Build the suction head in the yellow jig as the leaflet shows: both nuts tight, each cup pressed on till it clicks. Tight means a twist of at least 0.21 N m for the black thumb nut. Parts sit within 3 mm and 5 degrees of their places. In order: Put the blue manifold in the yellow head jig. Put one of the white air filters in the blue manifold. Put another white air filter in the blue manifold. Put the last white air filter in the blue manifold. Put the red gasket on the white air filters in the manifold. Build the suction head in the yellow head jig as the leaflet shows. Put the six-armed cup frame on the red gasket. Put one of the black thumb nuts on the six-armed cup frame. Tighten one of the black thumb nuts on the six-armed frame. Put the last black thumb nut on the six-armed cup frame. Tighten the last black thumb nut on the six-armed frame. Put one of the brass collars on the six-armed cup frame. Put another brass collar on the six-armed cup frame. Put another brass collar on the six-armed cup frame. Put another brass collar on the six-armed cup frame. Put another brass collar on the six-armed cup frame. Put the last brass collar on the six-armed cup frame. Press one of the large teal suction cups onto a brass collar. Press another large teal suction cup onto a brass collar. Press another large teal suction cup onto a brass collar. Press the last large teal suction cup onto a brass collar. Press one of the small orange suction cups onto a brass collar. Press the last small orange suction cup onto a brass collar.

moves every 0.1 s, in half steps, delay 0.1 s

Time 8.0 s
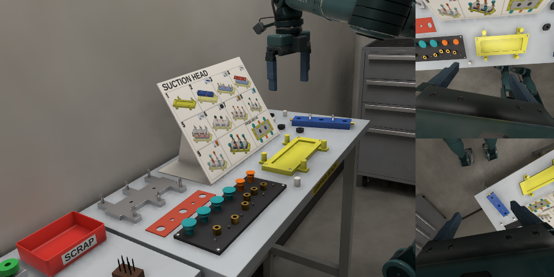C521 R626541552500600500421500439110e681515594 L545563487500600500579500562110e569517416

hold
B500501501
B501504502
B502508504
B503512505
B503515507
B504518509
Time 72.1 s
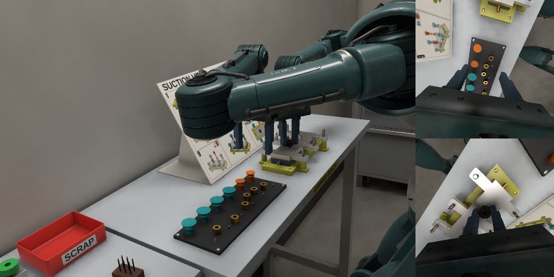C521 R547608499500600500403500475026e595551557 L518595458500600500582500443069e493544387

R500502500500608500500
R500502500500608500500
R500502500500608500500
R500502500500608500500e504514499
R500502500498608501500
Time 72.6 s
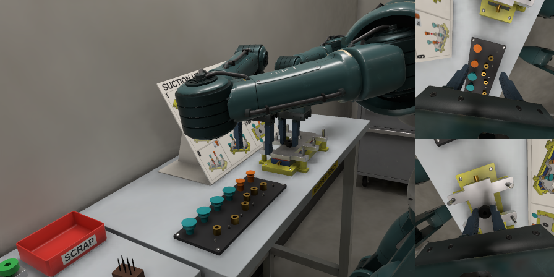C521 R547609499500600500429500570026e596555556 L518595458500600500582500443069e493544387

R500500500500608500500
R500500500500608500500
R500500500498608501500
R500500500498606501500
R500500500498608501500
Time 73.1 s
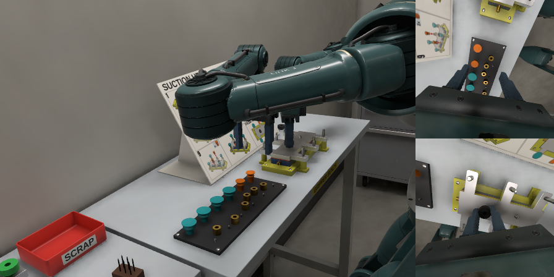C521 R547609499500600500524500597025e597560555 L518595458500600500582500443069e493544387

R500500500498608501500
R500500500498608501500
R500500500498608501500e502504499
R500500500498608501500e499492503
R500500500498604501500
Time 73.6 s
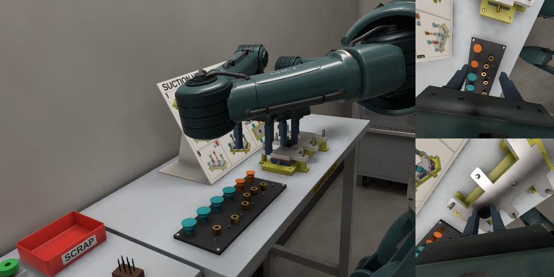C521 R547609499500600501595500530025e597565553 L518595458500600500582500443069e493544387

R500500500498580501500
R500500500498554501515
R500500500500530500513
R500500500500504500500
R499500498500458500500
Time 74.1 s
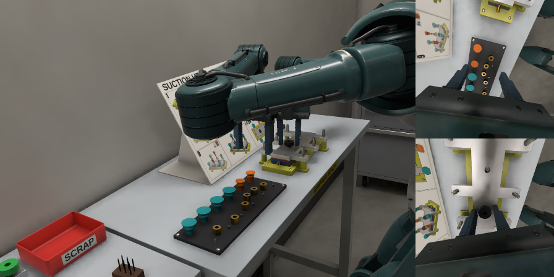C521 R547609499500600500594500465038e598567552 L518594458500600500582500443069e493544387

R500500500500416500500
R500500500500400500500
R500500500500396500500
R500500500500396500500
R500500500500396500500
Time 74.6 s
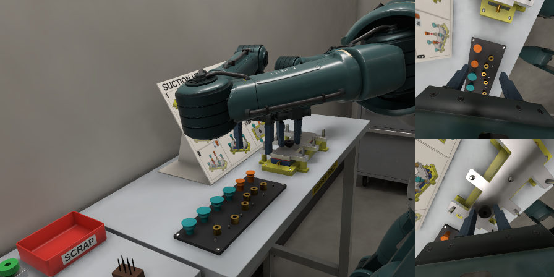C521 R547609499500600500593500536038e597563554 L518595458500600500582500443069e493544387

R500500500500396500500
R500500500500396500500
R500500500500396500500
R500500500500396500500
R500500500500396500500
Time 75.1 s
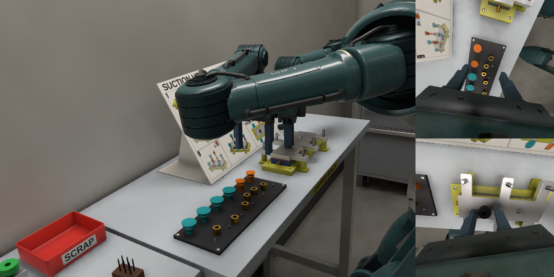C521 R547609499500600500521500598038e596557555 L518595458500600500582500443069e493544387

R500500500500396500500
R500500500500396500500
R500500500500396500500
R500500500500396500500
R500500500500396500500e497480503
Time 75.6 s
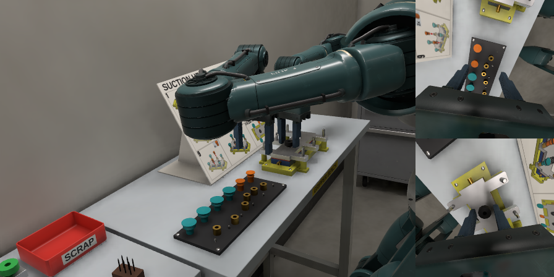C521 R547609499500600500429500571038e595553556 L518595458500600500582500443069e493544387

R500500500500396500500
R500500500500396500500
R500500500500398500500
R500498500500396500500
R500500500500396500500
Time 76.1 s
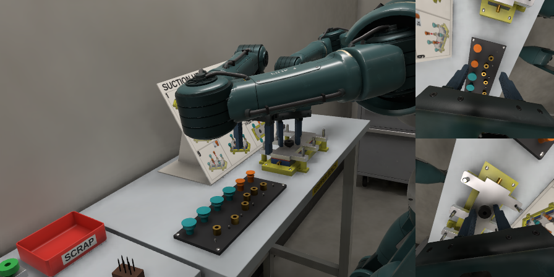C521 R547609499500600500402500479038e594548557 L518595458500600500582500443069e493544387

R500500500500396500500
R500500500500396500500
R500500500500396500500
R500500500500394500500
R500500500500396500500
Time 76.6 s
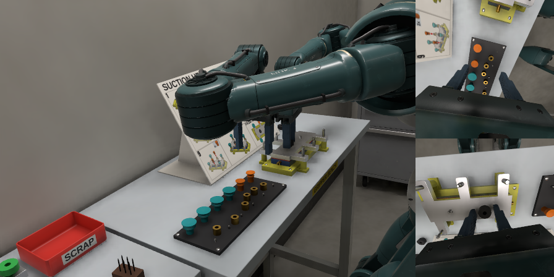C521 R547609499500600500464500407038e594545557 L518595458500600500582500443069e493544387

R500500500500396500500
R500500500502402499462
R500500500502442499500
hold
hold
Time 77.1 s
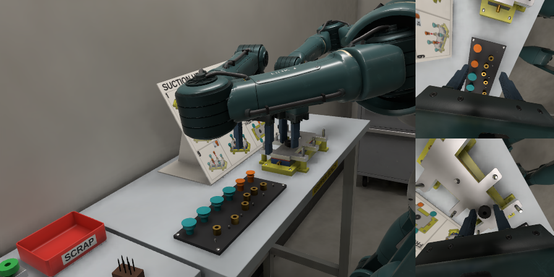C521 R547609499500600500547500412038e593543557 L518595458500600500582500443069e493544387

hold
hold
hold
hold
R500500500498544501500
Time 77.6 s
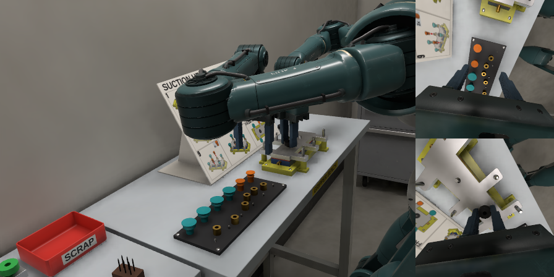C521 R547609499500600500547500412025e593543557 L518595458500600500582500443069e493544387

R500500500498588501500e503502501
R500500500500604500500
R500500500500604500500
R500500500500604500500
R500500500500602500500
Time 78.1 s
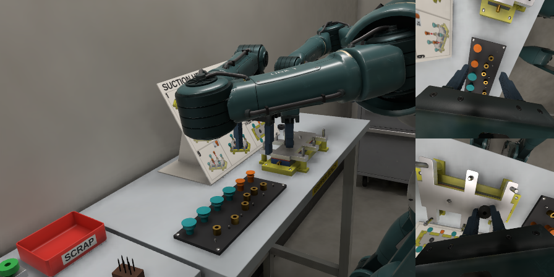C521 R547609499500600500476500403025e594544557 L518595458500600500582500443069e493544387

R500500500500602500500
R500500500500604500500
R500500500498604501500
R500500500498602501500
R500500500500604500500
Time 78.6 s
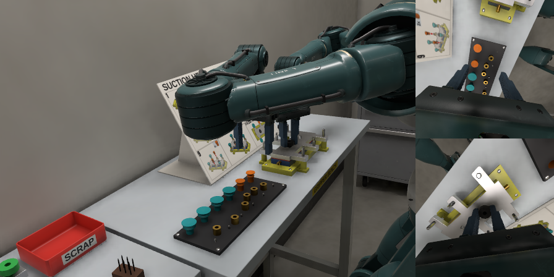C521 R547609499500600500406500466025e594548557 L518594458500600500582500443069e493544387

R500498500500604500500
R500498500500604500500
R500498500500604500500
R500498500500604500500
R500498500500602500500
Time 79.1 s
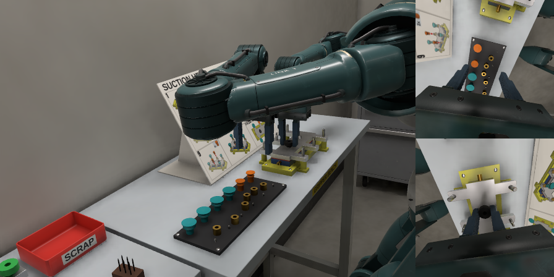C521 R547609499500600500421500561025e595552556 L518595458500600500582500443069e493544387

R500498500498602501500
R500498500498604501500
R500498500500604500500
R500498500500604500500e501510497
R500498500498604501500
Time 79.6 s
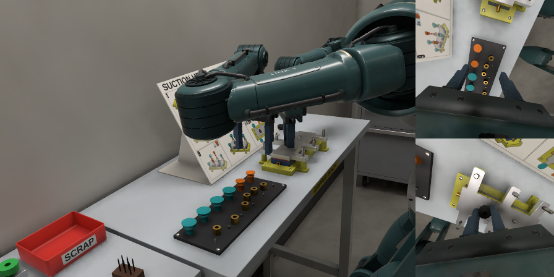C521 R547609499500600500507500600025e596557555 L518595458500600500582500443069e493544387

R500498500498602501500
R500498500500604500500
R500498500500604500500
R500498500498604501500
R500498500498602501500
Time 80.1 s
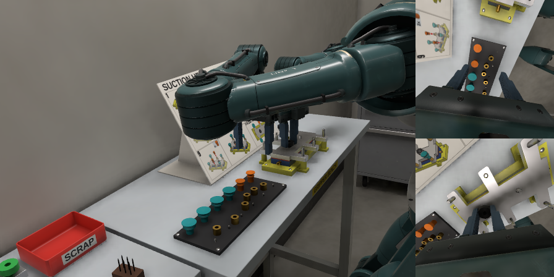C521 R547609499500600500587500549025e597561554 L518595458500600500582500443069e493544387

R500498500500602500500
R500498500500596500515
R500498500498562501513
R500498500500518500500
R500500500500462500500
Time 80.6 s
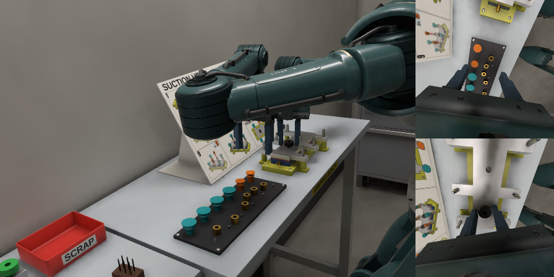C521 R547609499500600500594500466037e598567553 L518594458500600500582500443069e493544387

R499502498500416500500
R500500500500398500500
R502500499500396500500
R500500500501396502500
R500500500501396502500
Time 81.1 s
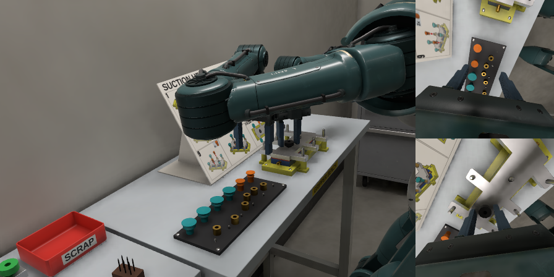C521 R547609499500600500594500535038e597563554 L518595458500600500582500443069e493544387

R501500502502396499500
R500500500502396499500
R500500500500396500500
R500500500500396500500e495476504
R500500500500396500500
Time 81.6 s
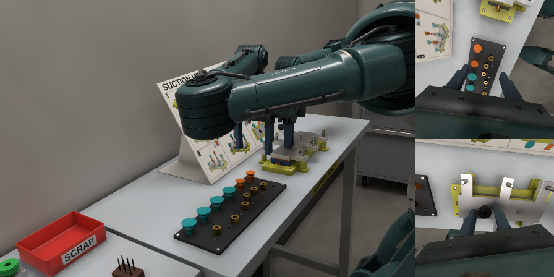C521 R547609499500600500521500598038e596557555 L518595458500600500582500443069e493544387

R500498500500396500500
R500500500500396500500
R500500500500396500500
R500500500500396500500
R500500500500396500500
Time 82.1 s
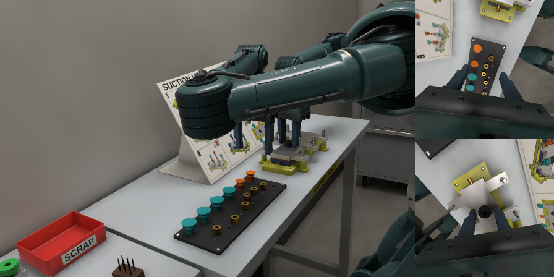C521 R547609499500600500429500571038e595552556 L518595458500600500582500443069e493544387

R500500500500396500500
R500500500500396500500
R500500500500396500500
R500500500500396500500
R500500500500396500500
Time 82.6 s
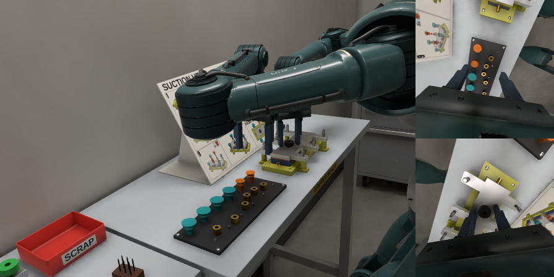C521 R547609499500600500402500479038e595548557 L518595458500600500582500443069e493544387

R500500500500396500500
R500500500500396500500
R500500500500396500500
R500500500502396499500
R500500500501396502500
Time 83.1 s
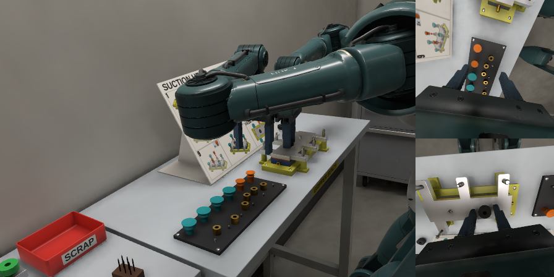C521 R547609499500600500464500407038e594545557 L518595458500600500582500443069e493544387

R500500500500396500500e499480503
R500500500500402500462
R499500498500442500500
hold
hold
